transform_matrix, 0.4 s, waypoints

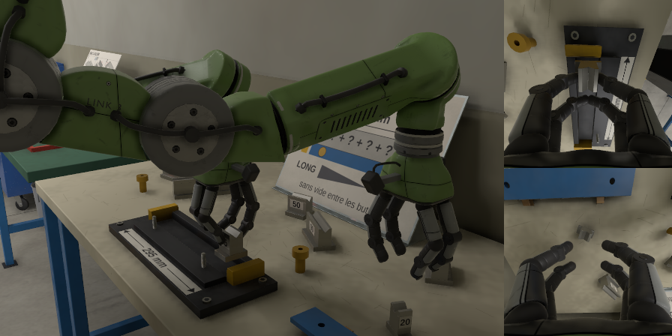R 485 -310 115, 0 0 -100, 0 100 0, 42, tips 18 -29 146, 18 28 147, -18 28 147, -18 -28 147. L 358 -31 86, 0 0 -100, -100 -1 0, 20, tips 18 17 146, 18 -18 146, -18 -4 141, -18 6 141. Base. Camera -49 -719 441, 53 79 -29, 83 -56 -1
right matrix: -1.000 0.000 -0.002 0.485 0.000 1.000 0.000 -0.310 0.002 0.000 -1.000 0.115; gripper: 0.042; thumb: 0.018 -0.029 0.146; index: 0.018 0.028 0.147; middle: -0.018 0.028 0.147; ring: -0.018 -0.028 0.147
left matrix: 0.009 -1.000 -0.004 0.358 -1.000 -0.009 0.001 -0.031 -0.001 0.004 -1.000 0.086; gripper: 0.020; thumb: 0.018 0.017 0.146; index: 0.018 -0.018 0.146; middle: -0.018 -0.004 0.141; ring: -0.018 0.006 0.141
base: 0.000 0.000 0.000

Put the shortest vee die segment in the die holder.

right index: 0.018 0.029 0.147; middle: -0.018 0.029 0.147; ring: -0.018 -0.029 0.147
left matrix: 0.009 -1.000 -0.001 0.358 -1.000 -0.009 -0.003 -0.032 0.003 0.001 -1.000 0.060; gripper: 0.005; thumb: 0.018 -0.005 0.135; index: 0.018 0.015 0.129; middle: -0.018 0.014 0.131; ring: -0.018 -0.012 0.131
